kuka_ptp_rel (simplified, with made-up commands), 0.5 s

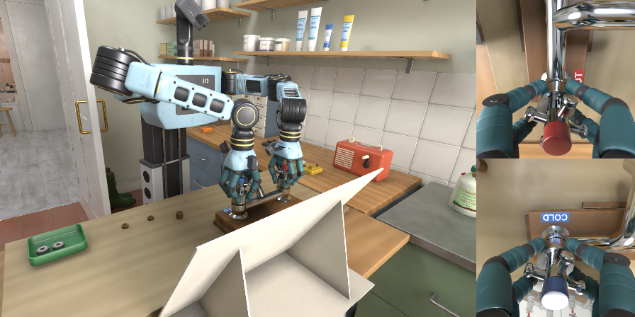R joints 108 39 -118 93 -77 73 150, 510 -187 111, 0 0 -100, 19 98 0, 22, tips 19 -19 130, 19 19 130, -19 18 130, -19 -18 130. L joints 92 3 -100 59 -83 83 -136, 545 -11 108, 0 0 -100, -98 19 0, 21, tips 19 19 130, 19 -18 130, -19 -18 130, -19 20 130. Torso joints 770. Base. Camera 914 -685 446, -60 72 -34, 76 65 5

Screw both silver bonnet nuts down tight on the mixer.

R: PTP_REL {A1 -1.35, A2 0.37, A3 1.52, A4 -0.38, A5 -0.73, A6 0.83, A7 -26.65}
R: GRIP(28.7)
R: SET_thumb({thumb_x 0.6, thumb_y -9.8, thumb_z 1.4})
R: SET_index({index_x 0.0, index_y 16.1, index_z 4.3})
R: SET_middle({middle_x 0.0, middle_y 16.0, middle_z 4.4})
R: SET_ring({ring_x 0.0, ring_y -15.7, ring_z 4.3})
L: PTP_REL {A1 0.24, A2 -0.20, A3 -0.59, A4 -0.34, A5 0.67, A6 -0.22, A7 26.27}
L: GRIP(27.7)
L: SET_thumb({thumb_x 1.2, thumb_y 9.7, thumb_z 2.3})
L: SET_index({index_x -1.0, index_y -16.4, index_z 5.2})
L: SET_middle({middle_x -1.0, middle_y -16.5, middle_z 5.2})
L: SET_ring({ring_x -1.0, ring_y 17.6, ring_z 5.2})
